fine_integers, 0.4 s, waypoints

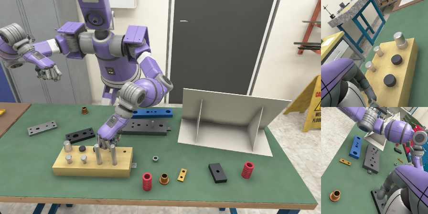R 460 -100 197, 0 0 -100, 9 100 0, 26, tips 16 18 107, 16 75 108, 6 43 75, -10 40 66. L 666 242 65, 0 0 -100, -82 58 0, 0, tips 17 -35 106, 19 -55 108, 7 -44 66, -10 -41 58. Base. Camera 1212 513 632, -83 -13 -55, -18 98 3
46026,-10021,19663,1387,31384,-24,2582,1590,1832,10684,1627,7481,10761,610,4346,7471,-1032,4007,6599,66601,24184,6472,-14451,27869,-40,0,1743,-3509,10604,1862,-5494,10825,653,-4360,6560,-1005,-4060,5835,0,0,0

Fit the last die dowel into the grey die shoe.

45972,-10008,19690,1387,31380,-23,2578,1594,1825,10678,1613,7494,10764,610,4368,7508,-1034,4007,6588,62108,24902,9889,-14443,27876,-18,0,1857,-4344,10209,2063,-4595,10325,653,-4460,6315,-1006,-4185,5580,-1,0,0
